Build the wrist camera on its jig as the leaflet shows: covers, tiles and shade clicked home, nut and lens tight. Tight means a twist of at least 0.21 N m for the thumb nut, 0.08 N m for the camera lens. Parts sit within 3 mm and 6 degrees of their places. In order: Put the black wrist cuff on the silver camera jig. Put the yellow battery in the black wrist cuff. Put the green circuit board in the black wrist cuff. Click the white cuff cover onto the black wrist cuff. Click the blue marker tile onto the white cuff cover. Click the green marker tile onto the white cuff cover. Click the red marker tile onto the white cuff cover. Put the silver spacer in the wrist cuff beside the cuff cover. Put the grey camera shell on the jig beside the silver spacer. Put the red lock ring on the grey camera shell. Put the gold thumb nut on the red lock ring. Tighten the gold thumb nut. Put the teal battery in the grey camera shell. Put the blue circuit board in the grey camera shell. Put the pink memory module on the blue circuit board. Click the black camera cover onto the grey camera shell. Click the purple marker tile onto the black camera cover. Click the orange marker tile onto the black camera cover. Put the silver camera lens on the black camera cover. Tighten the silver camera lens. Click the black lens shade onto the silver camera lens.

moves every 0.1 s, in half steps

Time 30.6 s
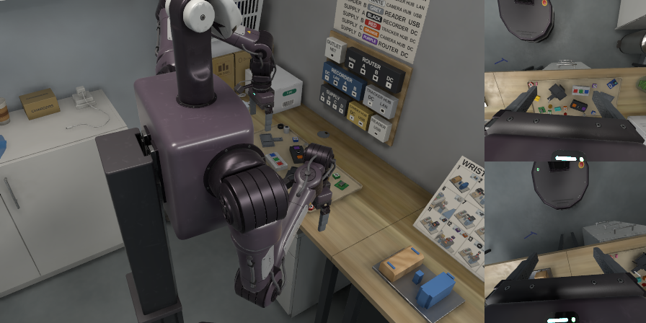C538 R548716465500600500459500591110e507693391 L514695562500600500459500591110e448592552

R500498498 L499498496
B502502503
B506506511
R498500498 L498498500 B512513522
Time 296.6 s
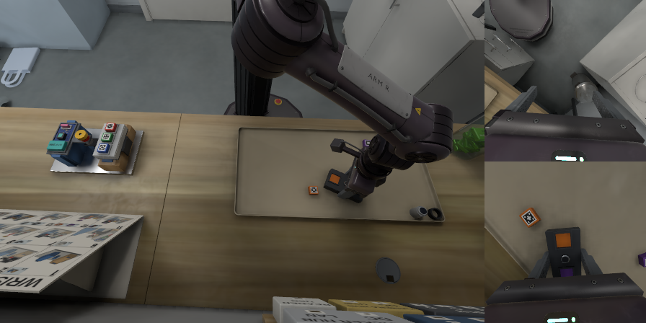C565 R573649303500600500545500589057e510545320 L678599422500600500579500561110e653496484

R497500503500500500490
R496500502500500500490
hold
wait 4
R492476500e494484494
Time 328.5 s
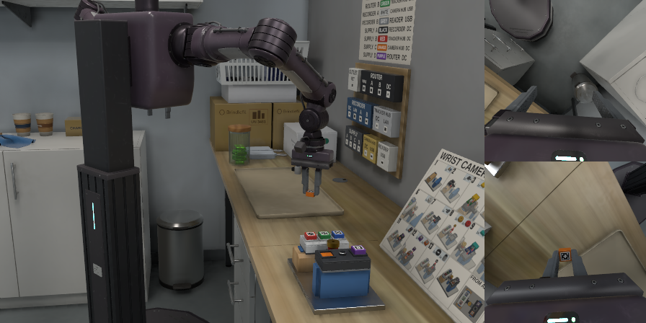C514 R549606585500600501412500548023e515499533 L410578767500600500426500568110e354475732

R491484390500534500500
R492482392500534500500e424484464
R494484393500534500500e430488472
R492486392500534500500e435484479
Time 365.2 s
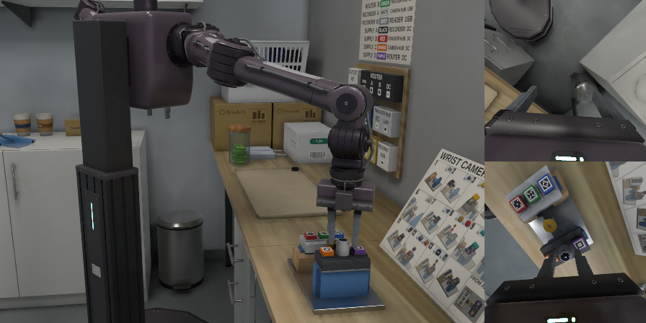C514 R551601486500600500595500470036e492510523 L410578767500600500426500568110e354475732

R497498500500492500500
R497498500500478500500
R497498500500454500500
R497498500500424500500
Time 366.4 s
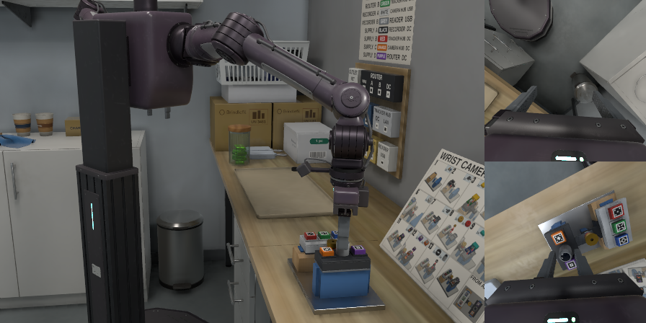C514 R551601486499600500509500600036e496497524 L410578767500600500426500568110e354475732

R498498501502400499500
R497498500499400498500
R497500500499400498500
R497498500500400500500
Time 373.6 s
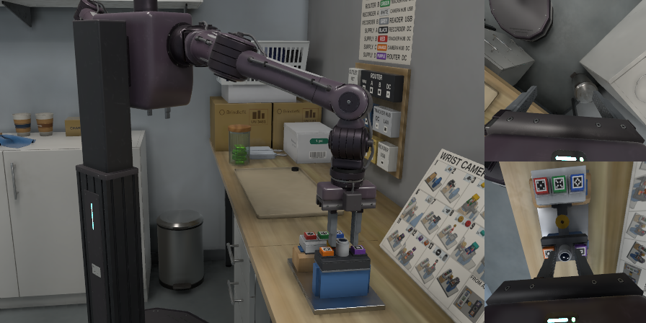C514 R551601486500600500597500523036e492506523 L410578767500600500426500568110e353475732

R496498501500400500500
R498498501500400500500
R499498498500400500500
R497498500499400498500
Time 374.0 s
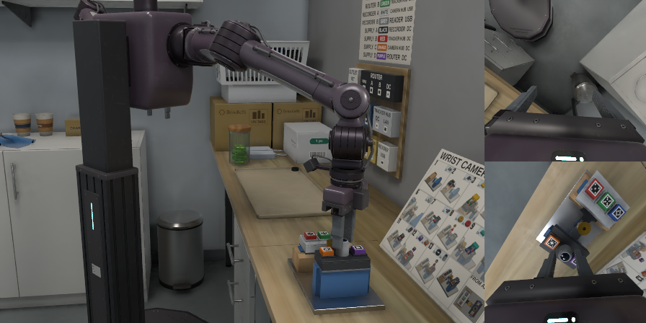C514 R551601486500600501554500584036e495500523 L410578767500600500426500568110e353475732

R497500500499400498500
R497498500500400500500
R498498501500400500500
R498498501502400499500
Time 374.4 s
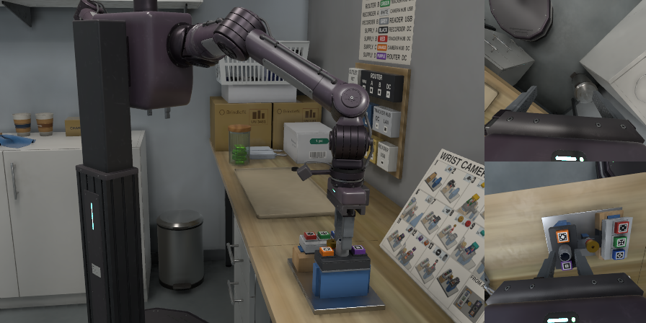C514 R551601487500600500481500598036e497494525 L410578767500600500426500568110e353475732

R497498500500400497500e509480506
R497498500499400498500
R497498500499400498500
R497500500500400500500
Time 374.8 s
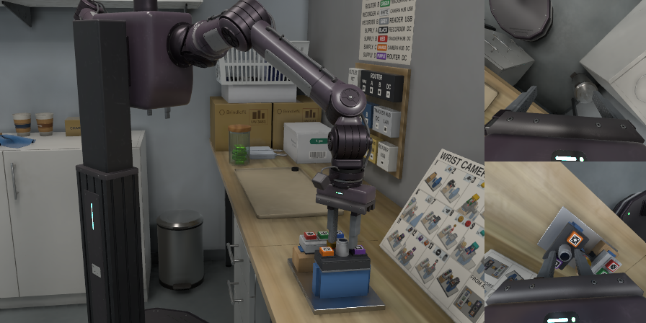C514 R551601487500600500418500557036e500489526 L410578767500600500426500568110e353475732

R497498500500402500500
R498498501499402498500
R497498500500400497500
R496498498502400499500
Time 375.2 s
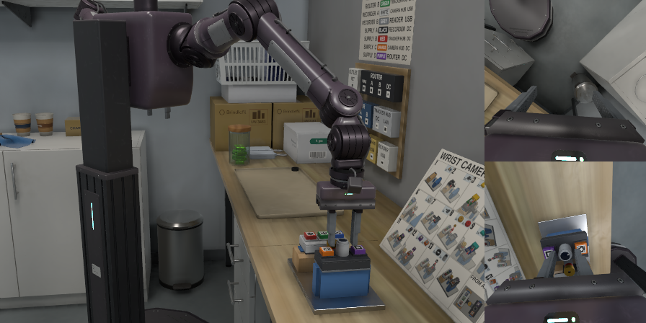C514 R551601487500600500401500485036e504484530 L410578767500600500426500568110e353475732

R497498500500400500500
R500500500499400498500
R498498501500400497500
R497498500502402499500
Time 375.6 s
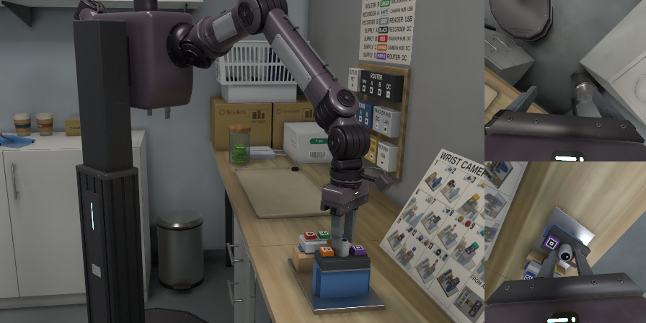C514 R551601487500600500439500421036e509481533 L410578767500600500426500568110e353475732

R497498500500424500500
R497498500499464498500
hold
R499498498500500500500
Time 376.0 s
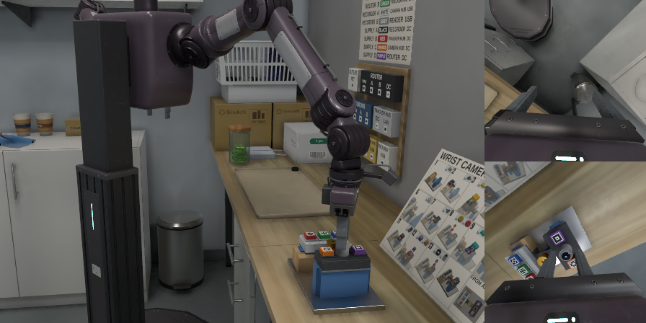C514 R551601487500600500470500405036e512481535 L410578767500600500426500568110e353475732

R499498498500500500496
hold
hold
hold
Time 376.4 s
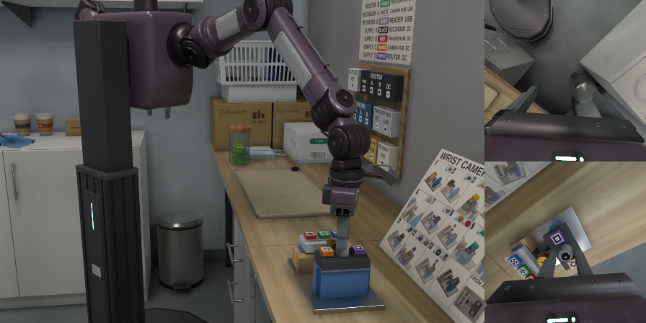C514 R551601487500600500470500405032e512481535 L410578767500600500426500568110e353475732

hold
R497498500500500500496
hold
R497498500500500500496
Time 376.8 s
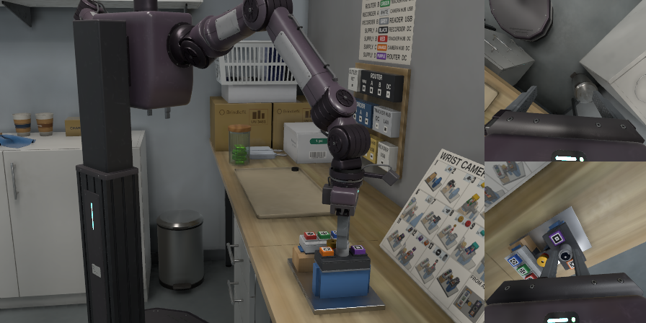C514 R551601486500600500470500405026e512481535 L410578767500600500426500568110e353475732

hold
R497500502502500499496
R498500501500524500500
R498500501500564500500
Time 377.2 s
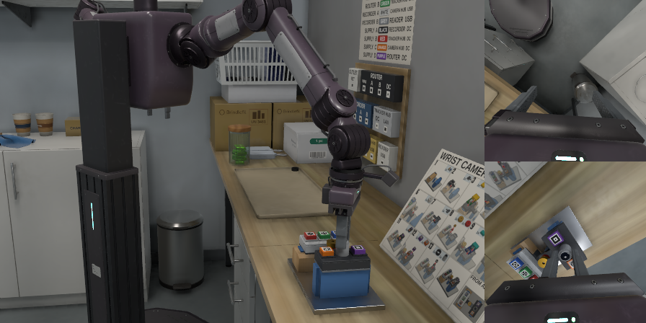C514 R551601486500600500457500410026e511481535 L410578767500600500426500568110e353475732

R498500501500592500500e473510480
R497500500500602500500
R497500500500604500500
R497500500500602500500
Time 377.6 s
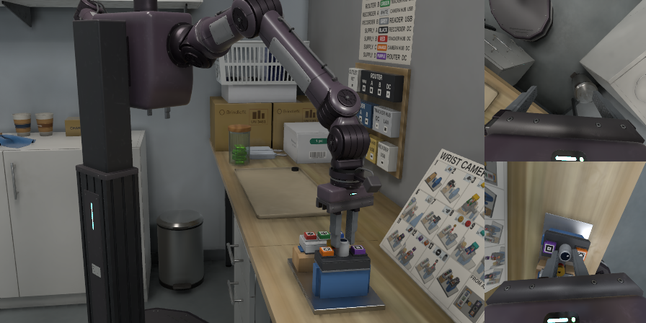C514 R551601486500600500406500465026e506483531 L410578767500600500426500568110e353475732

R497500500500602500500
R497500500501602502500
R497500500501602502500
R497500500500602500500
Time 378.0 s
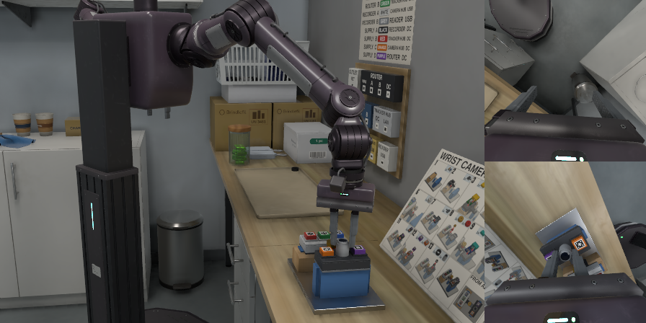C514 R551601486500600500409500541026e502487528 L410578767500600500426500568110e353475732

R497500500500600500500
R497500500500602500500
R496500501500602500500
R496500501502602499500
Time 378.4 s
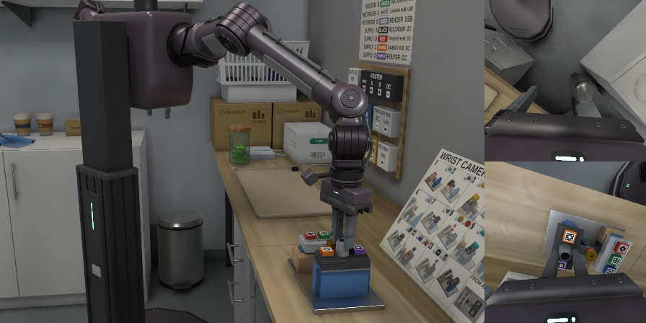C514 R551601486500600500463500593026e498492525 L410578767500600500426500568110e353475732

R496500501503602500500
R496500501501602502500
R496498501501602502500
R498498501500602500500
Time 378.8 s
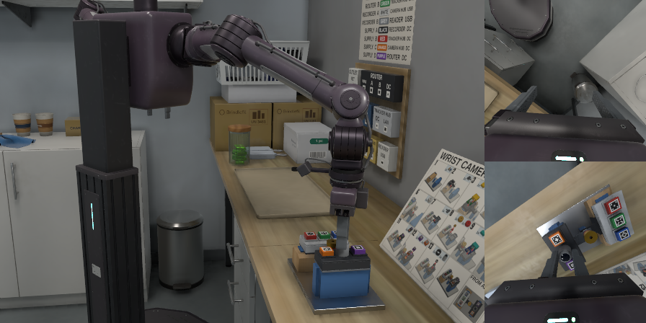C514 R551601486500600500539500592027e495498523 L410578767500600500426500568110e353475732

R500498500500602500500
R498498501500602500500
R497498500502604499500
R497498500502604499500
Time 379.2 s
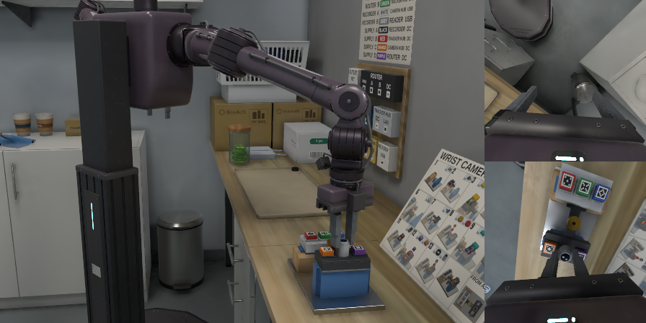C514 R551601487500600501592500539027e493505523 L410578767500600500426500568110e353475732

R497498500500580500500
R499498498500538500500
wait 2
R497498500
hold
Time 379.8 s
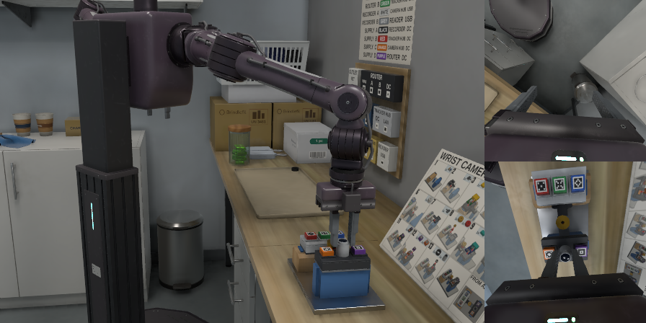C514 R551601487500600501599500513026e492507523 L410578767500600500426500568110e353475732

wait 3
R496500498
hold
hold
R496500498500500500515
R496500498500500500510
hold
hold
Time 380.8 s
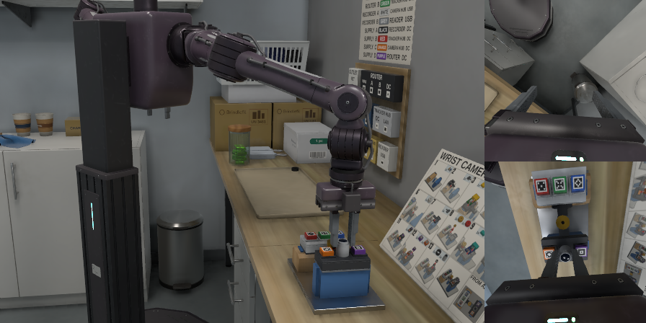C514 R551601486500600501599500513030e492507523 L410578767500600500426500568110e353475732

hold
hold
hold
hold
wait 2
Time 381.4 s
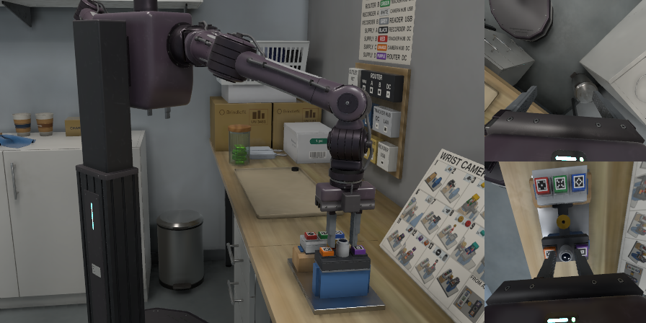C514 R551602486500600501599500513036e492507523 L410578767500600500426500568110e354475732

R499480498
R498466504500500500506
R493474525e478476494
R489490550500496500500e467476492
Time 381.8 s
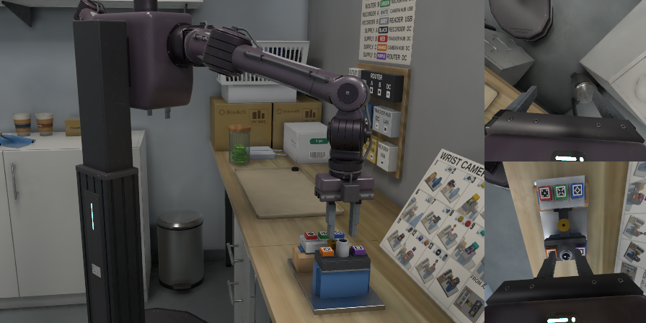C514 R550597490500600500599500514038e490504522 L410578767500600500426500568110e353475732

R487498577500484500500
R485500591500474500500
R487502587500468500500e468480494
R488500575502464499500e480472497
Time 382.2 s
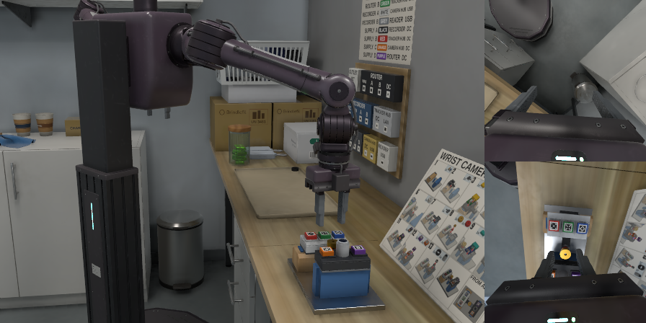C514 R547598508500600500594500534042e481501520 L410578767500600500426500568110e353475732

R491500566502462499500e490482500
R493502558502462499500e496490501
R493504552500462500500
R494500549500462500500
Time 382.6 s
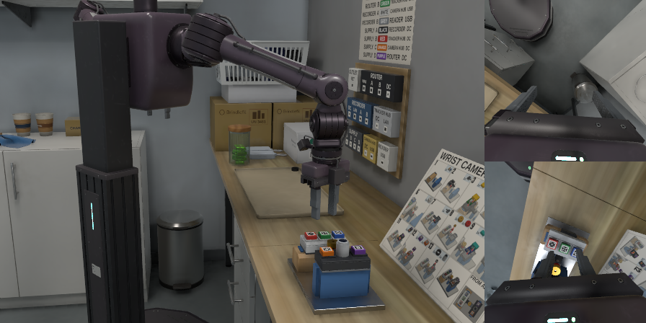C514 R546598521500600500581500559042e480497520 L410578767500600500426500568110e353476732

R494502549501462502500
R497502550501462502500
R497502550500464500500
R495502548502464499500
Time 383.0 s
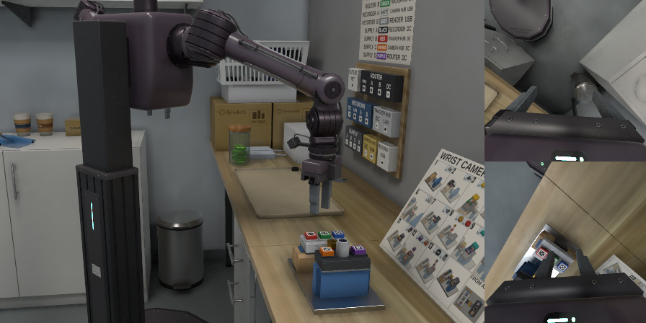C514 R546599532500600500561500580042e481496521 L410578767500600500426500568110e353476732

R495502548502462499500
R497502550500462500500
R498502548500462500500
R498502548500462500500e520502503
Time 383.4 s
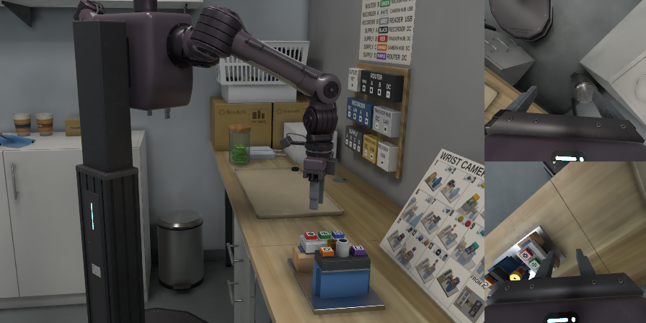C514 R545599543500600500535500594042e484494521 L410578767500600500426500568110e353476732

R498504548500462500500e516504501
R498504548502464499500
R498504548500464500500
R498502548500462500500
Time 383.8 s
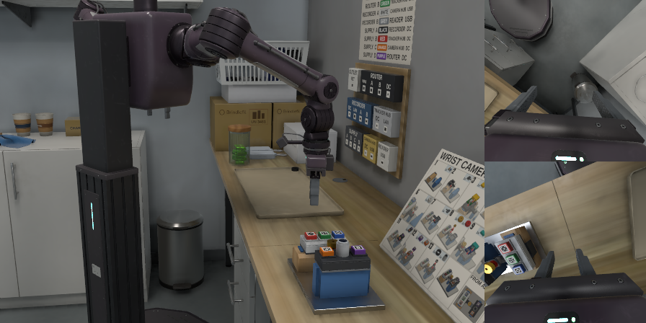C514 R545600554500600500507500600042e489495522 L410578767500600500426500568110e353475732

R499502550500462500500
R501504549500462500500
R501504549502462499500
R501504549502462499500
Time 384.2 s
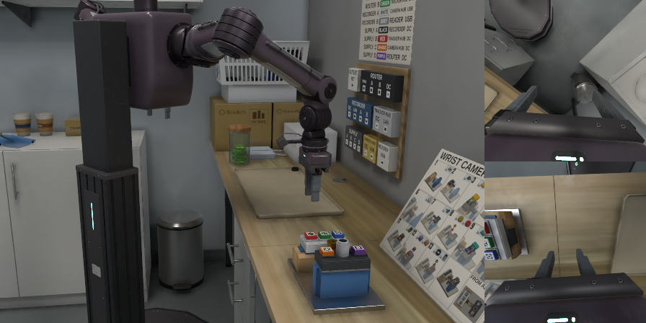C514 R546601565500600500478500597042e495494524 L410578767500600500426500568110e353475732

R500504547500464500500
R500504547500464500500e534514512
R501504549500462500500
R503504548500462500500
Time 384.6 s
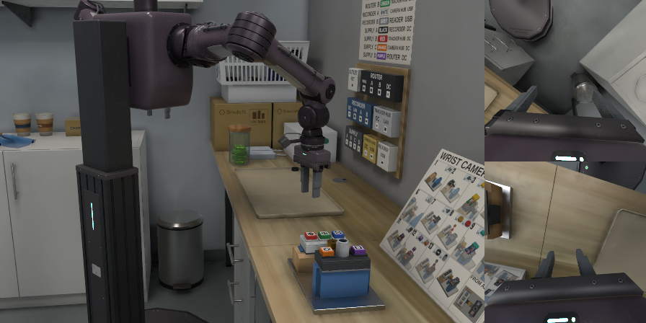C514 R546602576500600500451500587042e503496527 L410578767500600500426500568110e353475732

R503504548500462500500
R503504548500462500500
R503504548502464499500
R503504548502464499500
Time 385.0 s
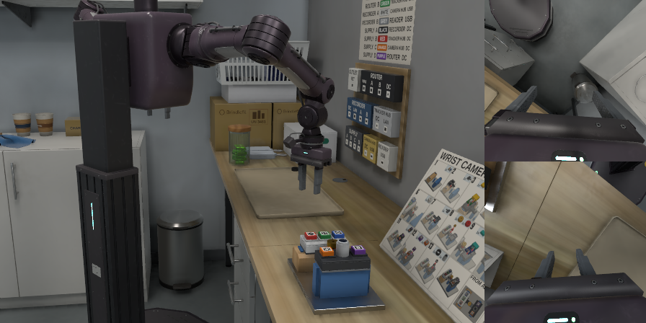C514 R547604586500600500428500570042e511498531 L410578767500600500426500568110e353475732

R503504548500462500500
R504506549500462500500
R505506548500462500500
R504504546500462500500
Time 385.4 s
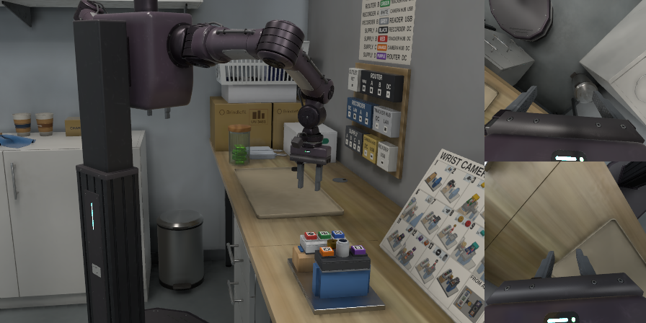C514 R549605597499600500411500546042e520500537 L410578767500600500426500568110e353476732

R503504548500464500500
R504506549502464499500
R505506548502462499500
R504504546500462500500
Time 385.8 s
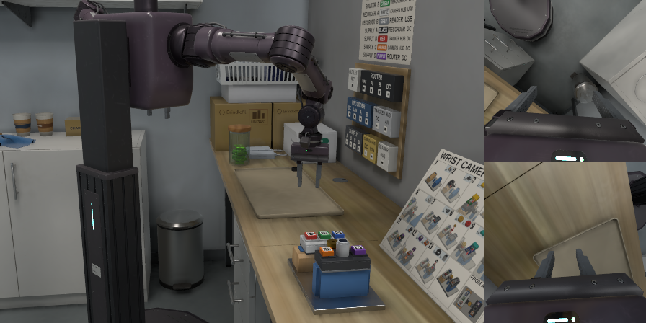C514 R550607608500600500402499519042e527503545 L410578767500600500426500568110e353476732

R504504546499462498500
R505506548500462497500
R505506548502462499500
R505504548500464500500
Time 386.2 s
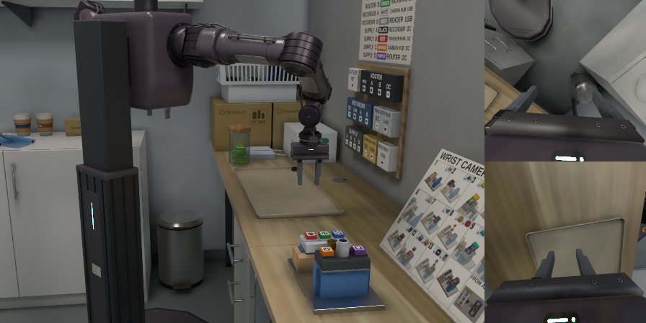C514 R551608619500600500401500490042e534506553 L410578767500600500426500568110e353476732

R505504548500464500500e530504548
R505504548500462500500e528504551
R505504548500462500500
R503506545500462500500
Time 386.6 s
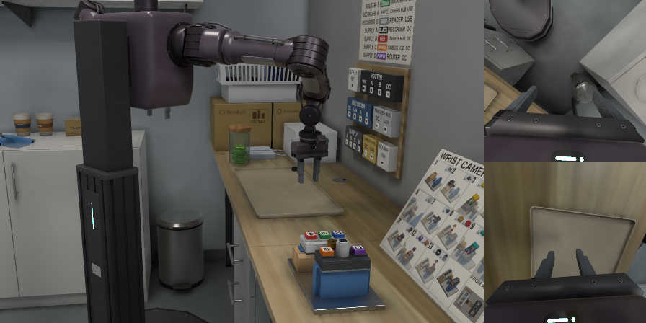C514 R552609630500600500407500462042e539508563 L410578767500600500426500568110e353475732

R504506546502462499500
R505506548502464499500
R504506546500464500500
R504504546500462500500
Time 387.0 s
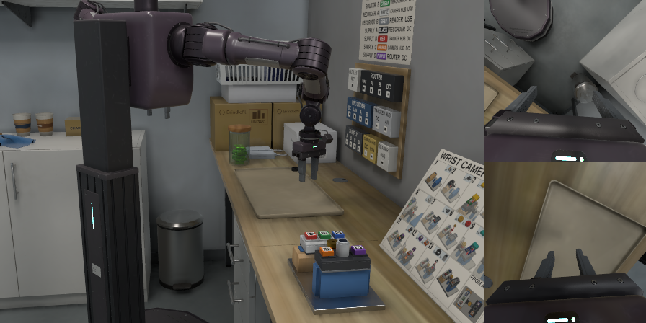C514 R554611640499600500422500437042e543510573 L410578767500600500426500568110e353475732

R505504548502462499500
R505504548502462499500
R504504546500462500500
R505504548500464500500
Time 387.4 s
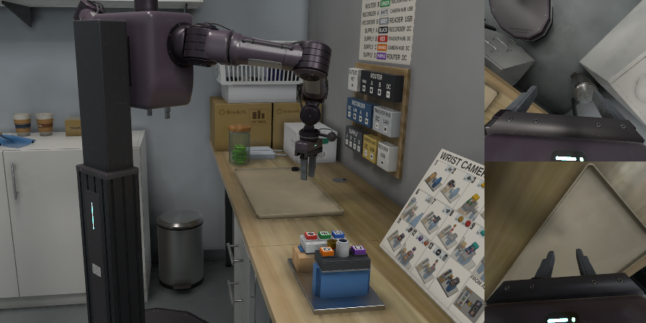C514 R555612651499600500443500418042e545511583 L410578767500600500426500568110e353475732

R505506548500464497500
R507506547500462497500e504498556
R506504545500462500500
R504504546500462500500
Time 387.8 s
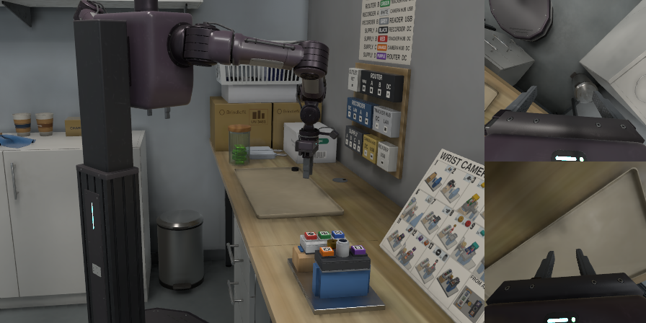C514 R557614662500600500469500405042e546511595 L410578767500600500426500568110e353475732

R505506551502462499500
R506506555502464499500
R508506561500464500500
R509508570500464500500
